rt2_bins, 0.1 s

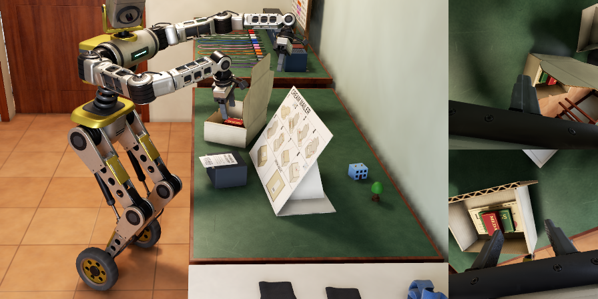R 511 -32 158, 4 30 -95, 8 -95 -30, 66. L 547 399 199, 4 -50 -86, 7 -86 50, 0. Base. Camera 1283 -1724 915, -38 81 -44, 90 43 3

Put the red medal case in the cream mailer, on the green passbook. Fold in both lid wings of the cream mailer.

0 135 112 133 134 130 129 102 128 124 128 128 128 128 255 128 128 128
